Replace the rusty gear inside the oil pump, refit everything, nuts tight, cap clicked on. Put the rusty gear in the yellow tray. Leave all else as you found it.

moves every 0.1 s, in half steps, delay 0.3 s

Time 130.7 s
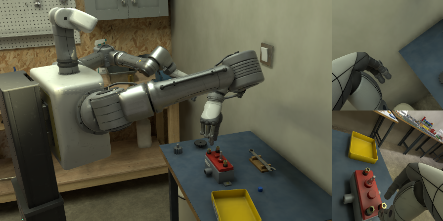C521 R541637530501600500439501421011t515531634i516570636m507547579r489543571e554557474 L517622606500600500404500473067t512491634i526408636m506407636r489456571e418578649

R487496494503596503500e503510413
R488498495503588503500e498502419
R491498495503568500500
R494498495503544500500
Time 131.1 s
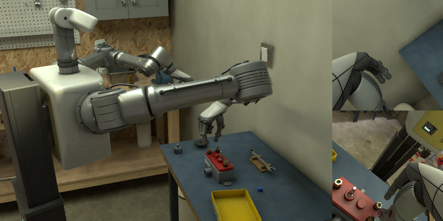C521 R539637530501600499402501481010t515531634i516569636m507547580r489543571e556560457 L517622606500600500404500473067t512491634i526408636m506407636r489456571e418578649

R496498499502522501500
hold
hold
hold
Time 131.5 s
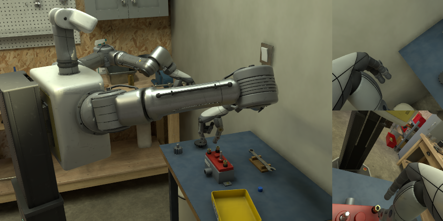C521 R537637529501600500402501521010t515531634i516569636m507547580r489543571e555559448 L517621606500600500404500473067t512491634i526408636m506407636r489456571e418578649

R497510497
R497522497501500498500
R498534499
R498536499
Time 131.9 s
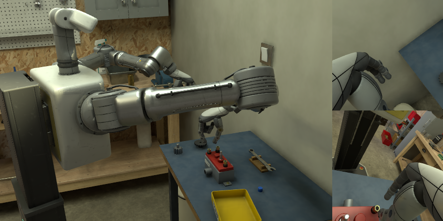C521 R537637529500600500403500525010t515531634i516569636m507547580r489543571e555559447 L517622606500600500404500473067t512491634i526408636m506407636r489456571e419578649

R498532499
R498522499i500496500
R498512499t501504501i501493500
Ri501493500
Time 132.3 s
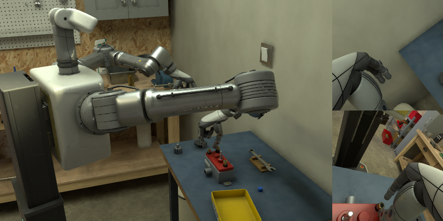C521 R537644529500600500403500525010t515531634i516569636m507547580r489543571e556563448 L517622606500600500404500473067t512491634i526408636m506407636r489456571e419578649

Rt501504500i501493499
Rt501506500i500498499
hold
Rt500501500i500497499
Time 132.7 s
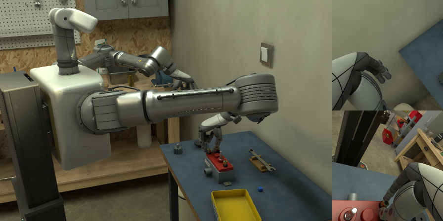C521 R537646529500600501403500525005t516535635i517564636m507547580r489543571e556564448 L517622606500600500404500473067t512491634i526408636m506407636r489456571e419578649

R498498499t501512495i503483494m500500498r500500498
Rt503525489i506470487m500500496r500500497
Rt504534483i508462480r500500497
Rt504533484m500500497r500500497
R498498499500498500500t504533484m500500497r500500497
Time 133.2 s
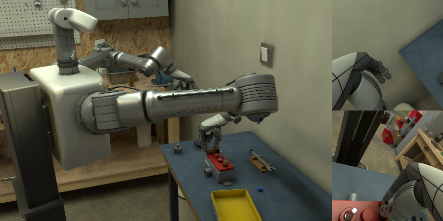C521 R537647529500600501403500525000t517538634i517563636m507547579r489543570e556564448 L517622606500600500404500473067t512491634i526408636m506407636r489456571e419578649

R498498499500482500500t504533484m500500497r500500497
R498498499500460500500t504533484m500500497r500500497
R498498499498428499500t504533484m500500497r500501497
R498498499500402497500t504533484m500500497r500501497
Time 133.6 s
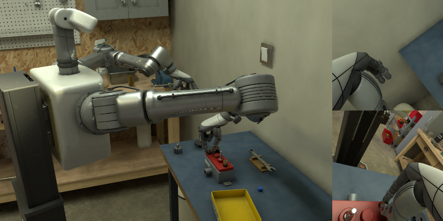C521 R537647529500600501403500523000t517539634i517561636m507547575r489543566e556565449 L517622606500600500404500473067t512491634i526408636m506407636r489456571e419578649

R498498499500390497500t504533484m500500497e497492600
R498498499498388499500t504533484m500500497r500501498
R498498499497388497500t503533484i507464481m500501497
R500498500498388496500t504533484r500502499
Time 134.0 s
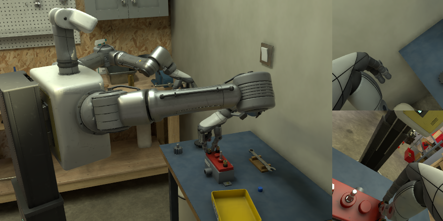C521 R537647529500600502405500468000t517539634i517562636m507548571r489544562e556565464 L517622606500600500404500473067t512491634i526408636m506407636r489456571e419578649

R498498499500386497500t503533484e483472567
R498498499500386497500t503533484i507464480
R500498500500388497500t504533484
R500498500500388497500t504533484
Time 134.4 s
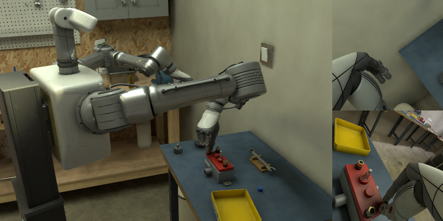C521 R537646529500600501449501414000t517539634i517562636m507548568r489545561e555562477 L517622606500600500404500473067t512491634i526408636m506407636r489456571e419578649

R498498499500388497500t504533484e486460517
R498498499500386497500t503533484
R497498500500386497500t504533484
R498498499500388500500t503533484
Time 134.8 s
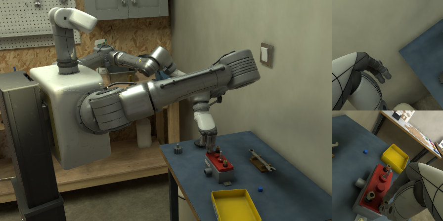C521 R537646529500600501526501404000t517539634i517561636m507549568r489546561e552556484 L517622606500600500404500473067t512491634i526408636m506407636r489456571e419578649

R500498500500388500500t503533484e499462455
R497498500501396498500t502526489i505472487
R497498500501434498500t501510497i502491497
Rt500501500i500501500
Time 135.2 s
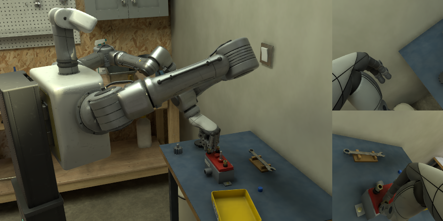C521 R537646529500600500593500462000t517539634i517561636m507549568r489546561e550545480 L517622606500600500404500473067t512491634i526408636m506407636r489456571e419578649

Rt500499500
R497498500500510500500i499500500
R498500499502548501500t500500499i500500499
R500500497502590501500t500498499i500502499e500528550
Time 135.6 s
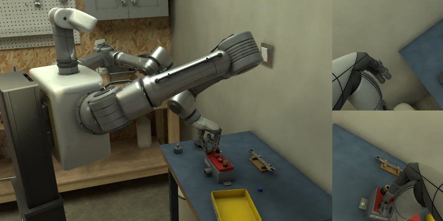C521 R537646529501600500600499501003t516537634i518563636m507549568r489546561e550542475 L517622606500600500404500473067t512491634i526408636m506407636r489456571e419578649

R498500499500612500500t499494499i499507499m500499503r500499503
R498498499499616502500t499494500i499508499m500499505r500498506
R497500497499616502500t499497501i499504500m499499508r500497507
R498500496500618500500t500500501m499499506r500499506
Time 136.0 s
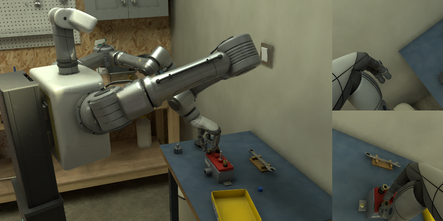C521 R537646529500600501592500460006t516535634i517565635m507548568r489546561e550547482 L517622606500600500404500473067t512491634i526408636m506407636r489456571e419578649

R498500496500618500500i500498501m500501504r500499504e510542501
R500500497502616501500t500501500i500498500m500500502r500500503
R500500497502616501500m500500502
R500500497502616501500m500500502
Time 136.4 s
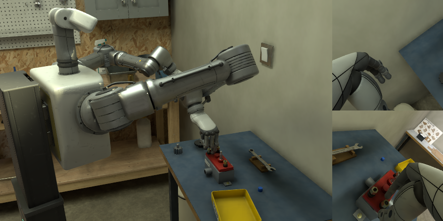C521 R537646529501600500531500405012t515531634i516571635m507547576r489544569e552556485 L517622606500600500404500473067t512491634i526408636m506407636r489456571e419578649

R500500497502616501500m500500502e516530440
R500500497503616503500m500500502
R500498497503616503500
R500498497502616501500
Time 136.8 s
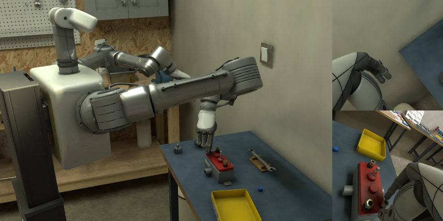C521 R537646529501600500460500408011t515531634i516570635m507547578r489544571e554562479 L517622606500600500404500473067t512491634i526408636m506407636r489456571e418578649

R498498496502616501500e503504403
R501500496503618500500
R501500496503618500500
R498500496504616501500t500501500i500499500
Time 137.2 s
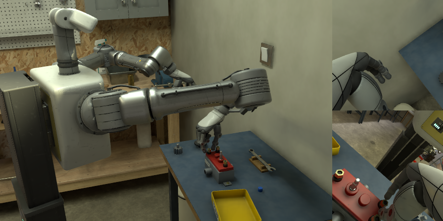C521 R537646530501600499402501478008t516534634i516570635m507547580r489544571e557565458 L517622606500600500404500473067t512491634i526408636m506407636r489456571e418578649

R497498497504616501500t501504500i501495500
R498496499504610501500
R497496500504570501500t500504500i500495500
R496496499503528500500t501504500i500495500
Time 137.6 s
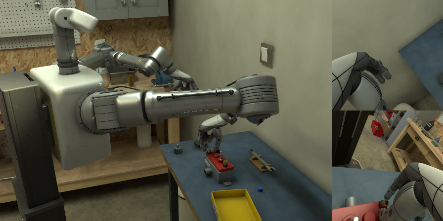C521 R537647529501600499413501549010t516532634i516569635m507547580r489544571e555564442 L517622606500600500404500473067t512491634i526408636m506407636r489456571e418578649

Ri499500500
Rt500505498i501494498
R498500499501492498500t502518493i504481492m500500498r500500498
R498500499501452498500t502520492i504478491m500500496r500500497e511520527
